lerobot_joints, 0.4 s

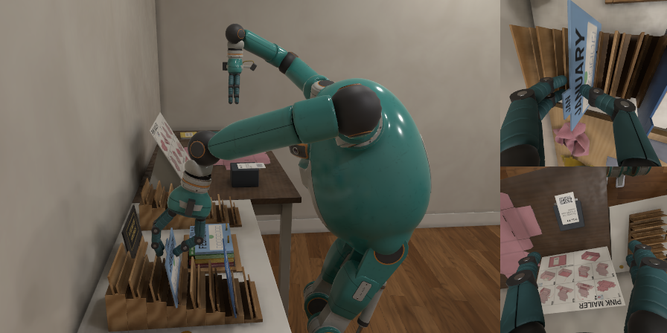R joints 106 95 -58 109 116 -110 -45, 386 -343 368, 1 0 -100, 0 100 0, 126, tips 0 -75 146, 12 74 147, -12 74 147. L joints 83 105 -82 107 -88 57 -149, 462 486 144, 29 4 -96, -95 -13 -29, 18, tips 0 3 141, 12 -32 147, -12 -33 147. Torso joints 452. Base. Camera 285 1313 576, 2 -96 -28, -100 -3 1
{"right_j1.pos": 106.5, "right_j2.pos": 95.0, "right_j3.pos": -58.0, "right_j4.pos": 109.0, "right_j5.pos": 115.5, "right_j6.pos": -109.8, "right_j7.pos": -45.0, "right_grip.pos": 100, "right_thumb_x.pos": 0.0, "right_thumb_y.pos": -74.9, "right_thumb_z.pos": 145.6, "right_index_x.pos": 11.5, "right_index_y.pos": 73.6, "right_index_z.pos": 146.7, "right_middle_x.pos": -11.5, "right_middle_y.pos": 73.6, "right_middle_z.pos": 146.7, "left_j1.pos": 83.5, "left_j2.pos": 105.4, "left_j3.pos": -81.6, "left_j4.pos": 107.0, "left_j5.pos": -87.7, "left_j6.pos": 56.6, "left_j7.pos": -148.7, "left_grip.pos": 14, "left_thumb_x.pos": 0.0, "left_thumb_y.pos": 2.6, "left_thumb_z.pos": 141.5, "left_index_x.pos": 11.5, "left_index_y.pos": -32.3, "left_index_z.pos": 146.8, "left_middle_x.pos": -11.5, "left_middle_y.pos": -32.7, "left_middle_z.pos": 146.9, "t1.pos": 451.8, "forward.pos": 0.0, "left.pos": 0.0, "turn_left.pos": 0.0}

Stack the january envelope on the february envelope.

{"right_j1.pos": 106.5, "right_j2.pos": 95.0, "right_j3.pos": -58.0, "right_j4.pos": 109.0, "right_j5.pos": 115.5, "right_j6.pos": -109.8, "right_j7.pos": -45.0, "right_grip.pos": 100, "right_thumb_x.pos": 0.0, "right_thumb_y.pos": -74.9, "right_thumb_z.pos": 145.6, "right_index_x.pos": 11.5, "right_index_y.pos": 73.6, "right_index_z.pos": 146.8, "right_middle_x.pos": -11.5, "right_middle_y.pos": 73.6, "right_middle_z.pos": 146.8, "left_j1.pos": 83.5, "left_j2.pos": 105.4, "left_j3.pos": -81.6, "left_j4.pos": 107.0, "left_j5.pos": -87.6, "left_j6.pos": 56.6, "left_j7.pos": -148.7, "left_grip.pos": 0, "left_thumb_x.pos": 0.0, "left_thumb_y.pos": -3.4, "left_thumb_z.pos": 138.5, "left_index_x.pos": 11.5, "left_index_y.pos": -15.7, "left_index_z.pos": 148.4, "left_middle_x.pos": -11.5, "left_middle_y.pos": -16.5, "left_middle_z.pos": 148.4, "t1.pos": 451.8, "forward.pos": 0.0, "left.pos": 0.0, "turn_left.pos": 0.0}
